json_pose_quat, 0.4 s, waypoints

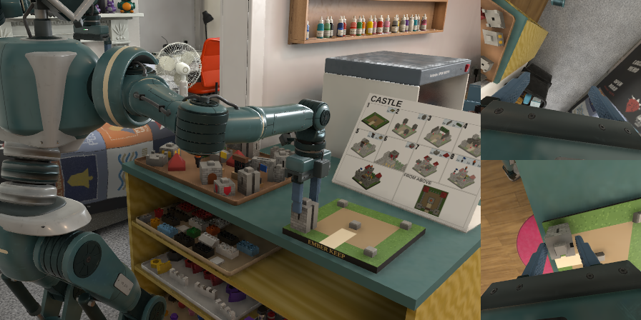R 143 -608 878, 0 0 -100, 93 -36 0, 53. L 478 233 1102, 0 0 -100, 0 100 0, 110. Base. Camera -820 -830 1322, 88 35 -33, 38 -93 2
{"right": {"position": [0.143, -0.608, 0.878], "rotation": [0.000, 0.825, 0.565, 0.001], "gripper": 0.053}, "left": {"position": [0.478, 0.233, 1.102], "rotation": [0.000, 0.000, -1.000, 0.000], "gripper": 0.110}, "base": [0.000, 0.000, 0.000]}

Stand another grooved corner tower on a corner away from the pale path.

{"right": {"position": [0.175, -0.568, 0.915], "rotation": [0.001, 0.837, 0.548, 0.001]}}
